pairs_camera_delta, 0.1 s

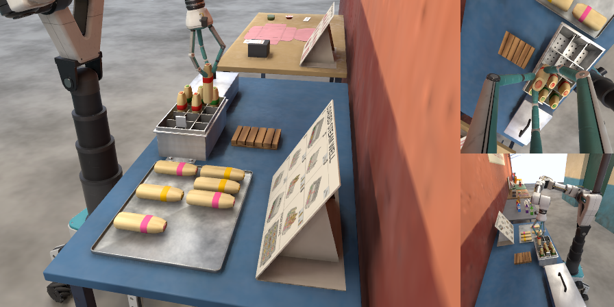R -67 -271 1381, 19 88 44, -96 6 28, 31, tips 0 -11 195, 25 8 199, -26 9 199. Base. Camera 689, -1 -87 -49

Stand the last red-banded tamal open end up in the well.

position x=+9 y=+8 z=+32 rotation rx=+0.0 ry=+0.3 rz=-0.5 grip=-15 thumb thumb_x=+0 thumb_y=+1 thumb_z=+0 index index_x=-20 index_y=-3 index_z=-5 middle middle_x=+19 middle_y=-4 middle_z=-5
